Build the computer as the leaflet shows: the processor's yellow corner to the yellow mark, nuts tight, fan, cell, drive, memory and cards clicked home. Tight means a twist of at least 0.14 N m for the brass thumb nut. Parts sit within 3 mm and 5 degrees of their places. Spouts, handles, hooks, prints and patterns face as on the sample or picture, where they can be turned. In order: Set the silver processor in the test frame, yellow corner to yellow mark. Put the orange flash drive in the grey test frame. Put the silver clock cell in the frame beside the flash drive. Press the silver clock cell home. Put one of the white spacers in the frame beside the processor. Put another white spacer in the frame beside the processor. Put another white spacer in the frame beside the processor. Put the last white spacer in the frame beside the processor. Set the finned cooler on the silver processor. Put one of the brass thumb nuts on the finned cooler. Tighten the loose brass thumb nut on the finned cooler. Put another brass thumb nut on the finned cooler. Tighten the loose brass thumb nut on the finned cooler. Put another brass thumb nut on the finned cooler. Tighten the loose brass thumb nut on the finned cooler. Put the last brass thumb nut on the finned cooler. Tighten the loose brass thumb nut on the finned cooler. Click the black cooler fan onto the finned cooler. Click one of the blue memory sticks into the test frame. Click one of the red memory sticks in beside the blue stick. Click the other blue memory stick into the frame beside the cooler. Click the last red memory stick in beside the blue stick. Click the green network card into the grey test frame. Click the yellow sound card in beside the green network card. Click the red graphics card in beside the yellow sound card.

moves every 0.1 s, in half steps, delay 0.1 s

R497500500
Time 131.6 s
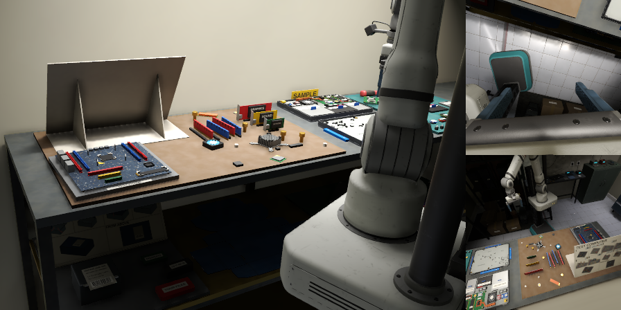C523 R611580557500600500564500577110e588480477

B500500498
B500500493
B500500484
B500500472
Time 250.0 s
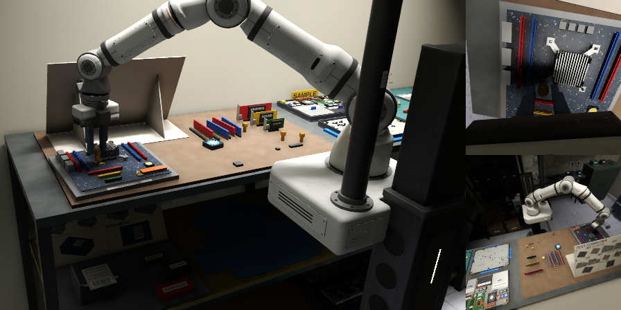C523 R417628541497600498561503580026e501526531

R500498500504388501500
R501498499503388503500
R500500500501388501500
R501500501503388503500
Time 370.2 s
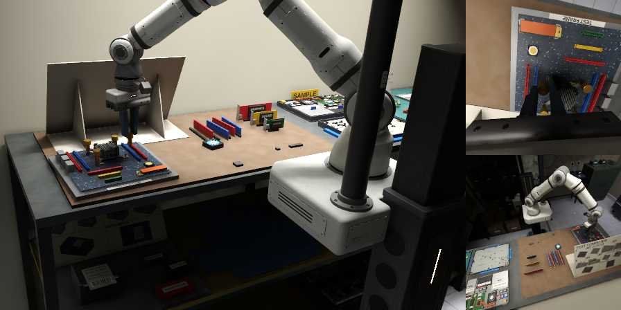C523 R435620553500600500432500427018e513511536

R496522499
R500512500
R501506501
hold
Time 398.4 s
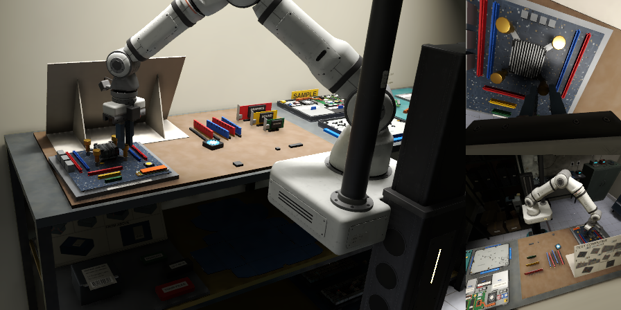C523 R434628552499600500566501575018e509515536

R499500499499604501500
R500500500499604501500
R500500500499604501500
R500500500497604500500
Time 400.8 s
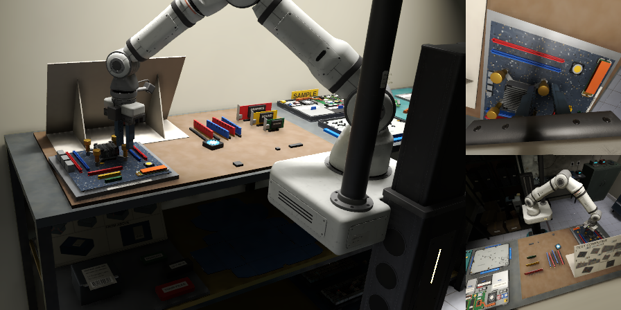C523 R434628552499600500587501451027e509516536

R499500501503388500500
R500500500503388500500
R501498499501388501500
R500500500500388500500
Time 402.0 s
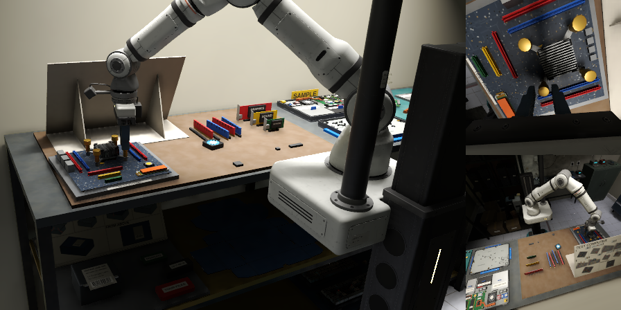C523 R434628552499600500462500592027e509515536

R499500501500482500500
hold
R500500500500500500500
R501500499500500500473
hold
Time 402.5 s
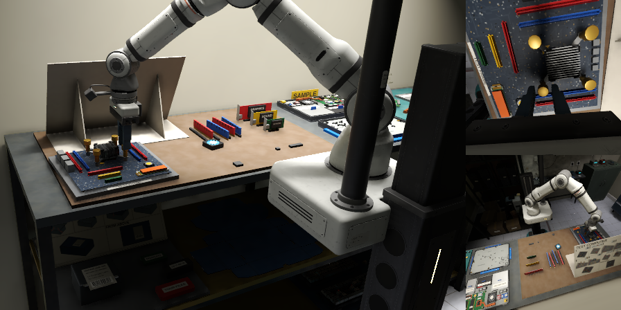C523 R434628552499600500450500587027e509516536

hold
hold
hold
hold
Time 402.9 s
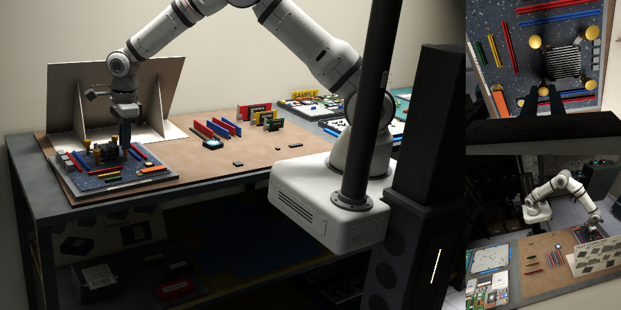C523 R434628552499600500450500587017e509516536

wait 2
R500500500500524500500
R500500500500550500500
R500500500497574500500
R500500500497592500500
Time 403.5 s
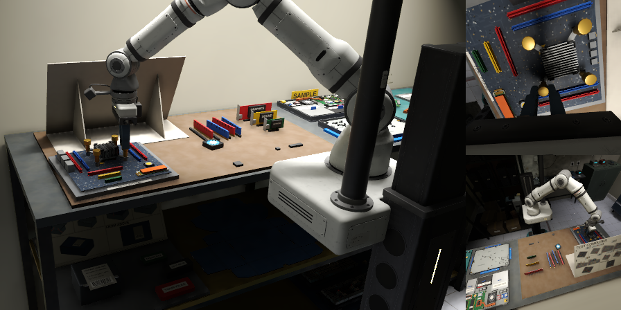C523 R434628552499600500466500594017e509516536

R500498500497602500500
R500498500497604500500
R501498499497602500500
R501498499497602500500
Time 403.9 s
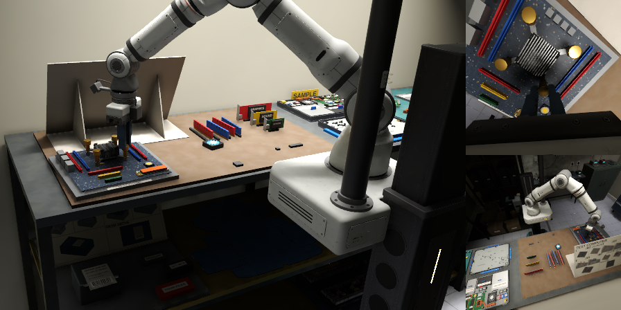C523 R434628552499600500537500593017e509516536

R501498499497604500500
R500498497497604500500
R500498497496604501500
R500498497497604503500
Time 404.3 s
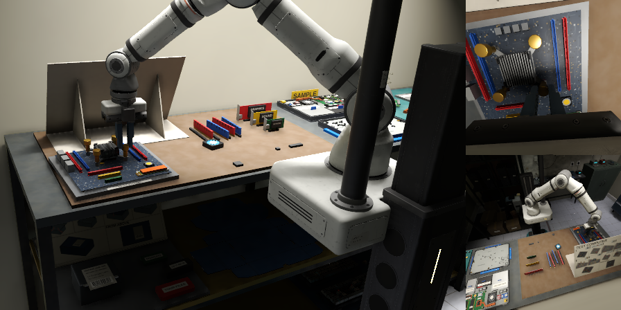C523 R434628552500600500591500541017e509516536

R500498497499602501500
R499498499499602501500
R499498499499604501500
R499498499499600501500
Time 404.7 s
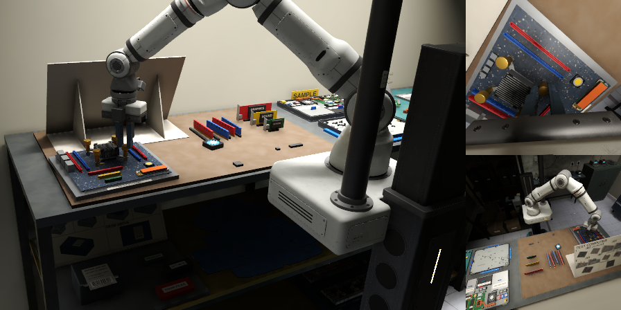C523 R434628552499600500594501467017e509516536

R499498499499574501500
R499498499499544501500
R500498500499520501500
R500498500500508500500
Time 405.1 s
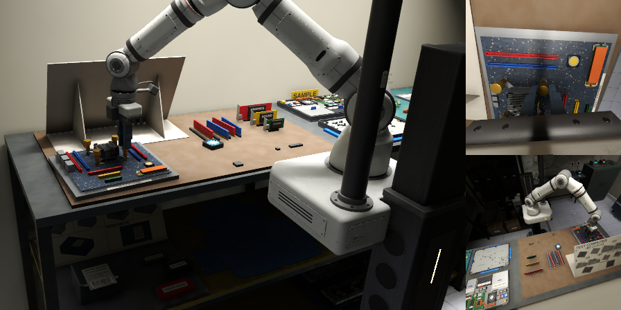C523 R434628552499600500564500423018e509516536

hold
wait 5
R501496501
hold
hold
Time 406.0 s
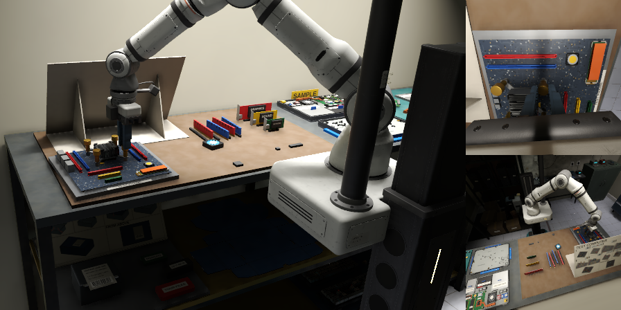C523 R434628552499600499561500421017e509516536

R501496501500516500500
R501496501500528500500
R500496500500528500500
R500498500500520500500
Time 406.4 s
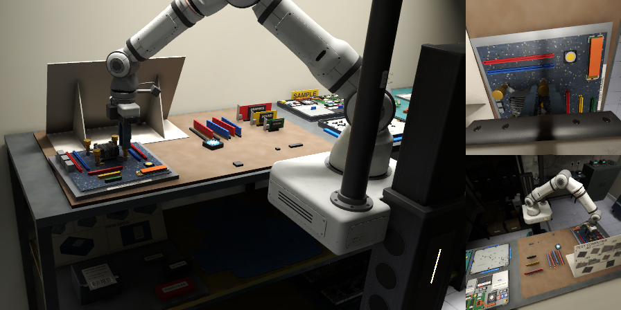C523 R434628552499600499551500414017e509516536

R500498500500512500500
hold
hold
R500498500500502500510
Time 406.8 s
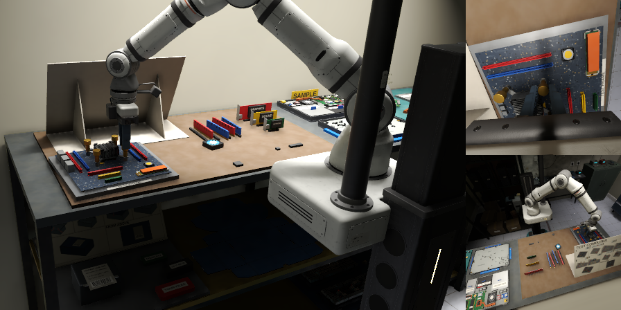C523 R434628552499600499545500411018e509516536

R500498500500502500509
hold
hold
R500498500
R500486500
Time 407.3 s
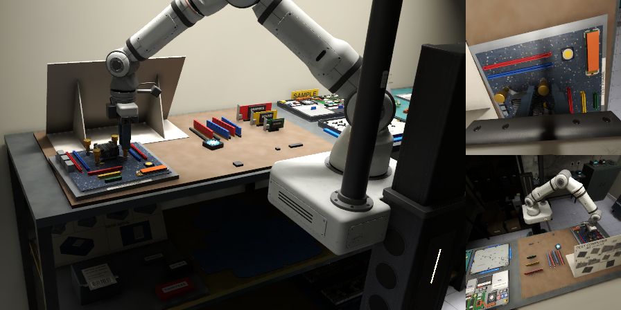C523 R434628552499600499545500411027e509516536

R503474500500498500500
R511468508501490501500
R524472518500480500535
R543486536500462500500
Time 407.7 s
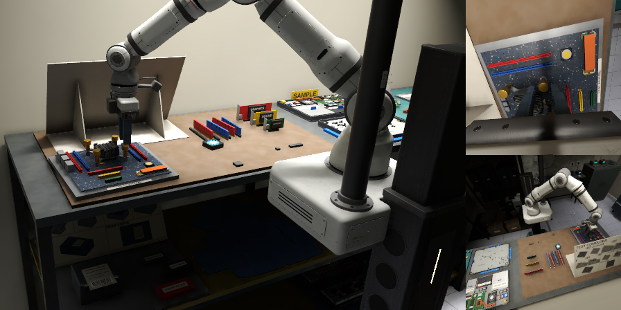C523 R435624553499600500547500412027e511513536

R563504550501444499500
R581512566501428499500
R591514575501418499500
R597514581500414500500
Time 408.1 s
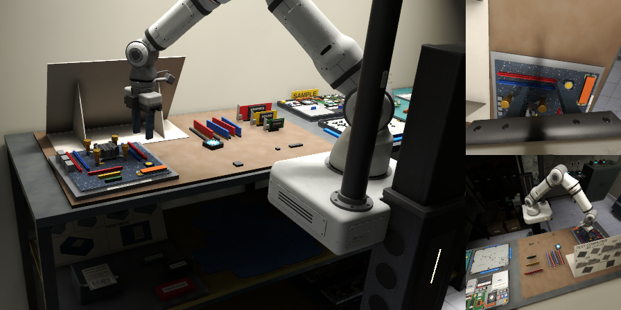C523 R447623563499600500577501437052e518507540

R598514580501412499500
R598514580501412499500
R597514581501412499500
R596514580501414499500
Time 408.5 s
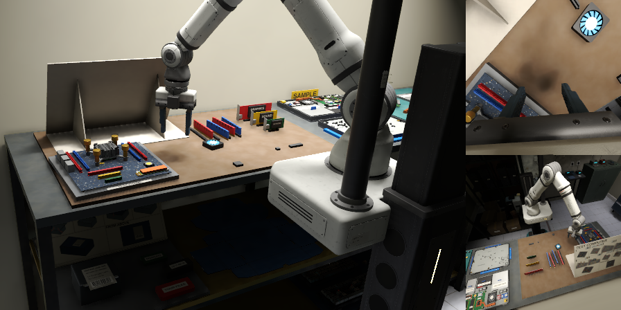C523 R468626580499600500600501496062e528502549

R593514577501416499500
R580512564501428499500
R561514552501442499500
R539520532501462499500
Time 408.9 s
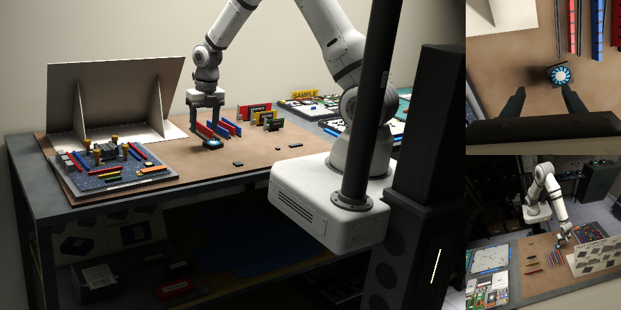C523 R488629596499600499585501553062e537500558

R520526517501480499500
R507524507
R501518501
R499510499
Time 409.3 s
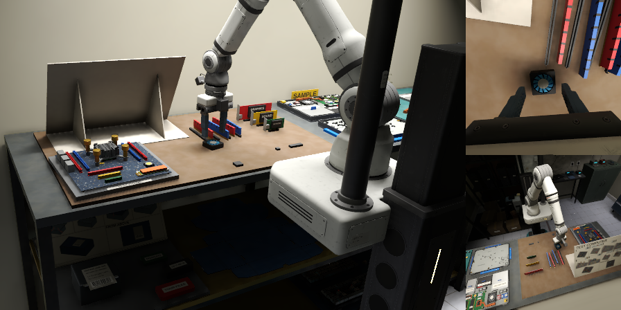C523 R494634601500600500573500568062e537502562

hold
R500500500
hold
hold
R500506500
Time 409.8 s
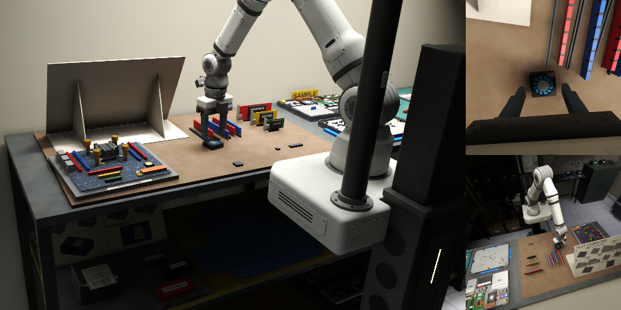C523 R494635601500600500574500568062e537502563

R501514499
R501524499
R500528500
R500522500
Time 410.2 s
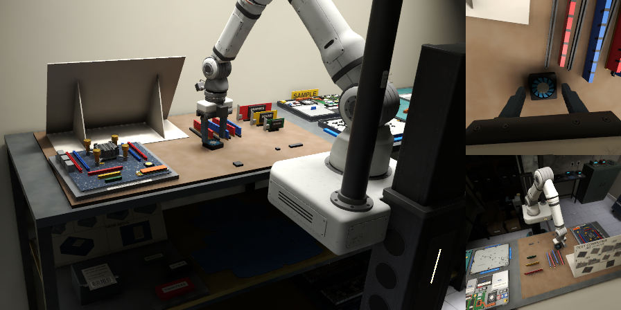C523 R494639601500600500574500568062e535504564

R500516500
hold
R500504500
hold
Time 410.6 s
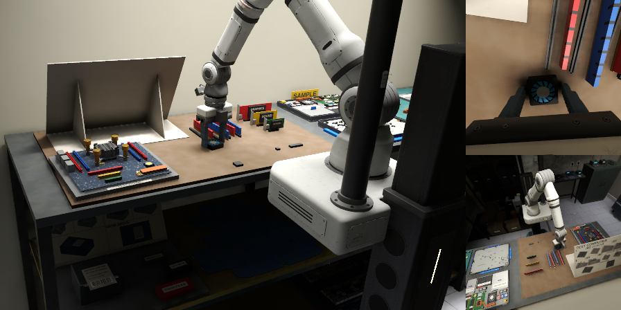C523 R494642601500600500574500568062e534506566

hold
R500498500500500500460
R500498500500500500460
R500500500500500500460
R500500500500500500460
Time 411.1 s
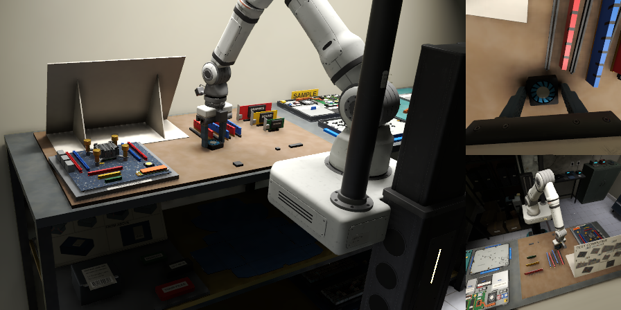C523 R494642601500600500574500568056e534506566

R500500500500500500490
R499500499500500500490
R499500499500500500490
R500500500
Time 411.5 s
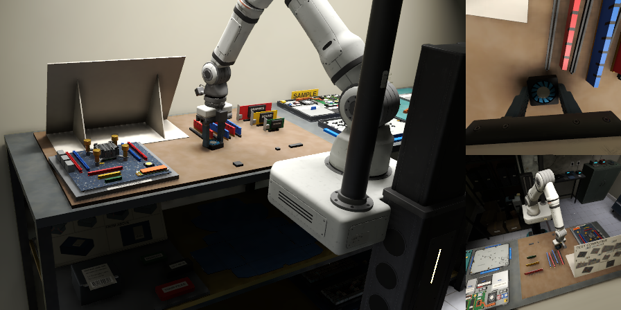C523 R493642601500600500574500568048e534506566

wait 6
R500502500
hold
hold
R500488500
R499476499
R491464492
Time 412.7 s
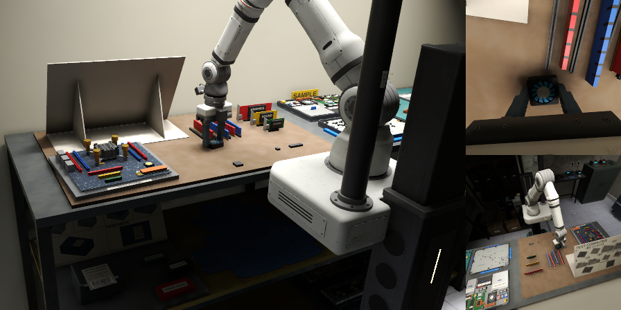C523 R493641601500600500574500568048e534506565

R479462485500502500500
R454470472500504500500
R432478458500504500500
R412480444500504500500
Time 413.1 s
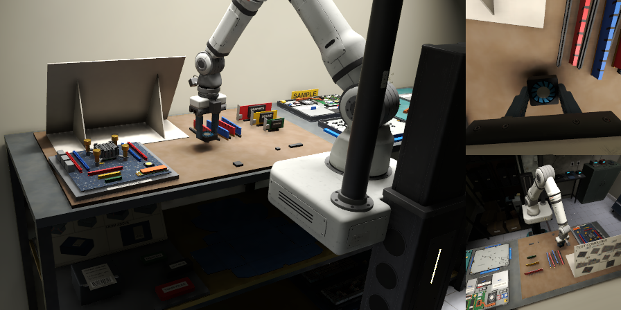C523 R486634596500600500575500566048e534503561

R400476436500506500500
R397476433500506500500
R396476435499506501500
R396476435499506501500
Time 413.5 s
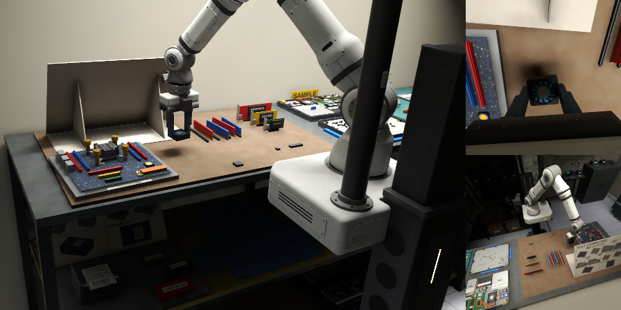C523 R465629583501600501578499563048e526505552

R396476435499508501500
R395476433500508500500
R395474433500506500500
R398476436499506501500
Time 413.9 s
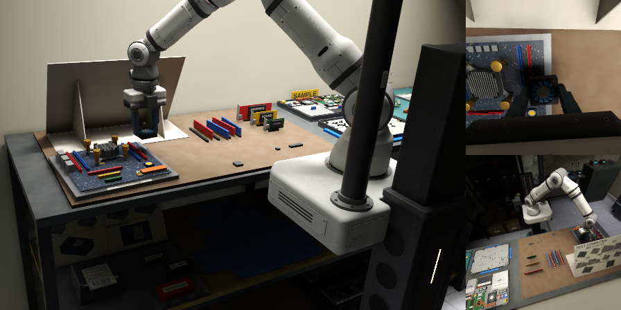C523 R442624569501600500581499559048e516511544

R405478440499506501500
R422486451499504501500
R442496462
R466510478500502500500
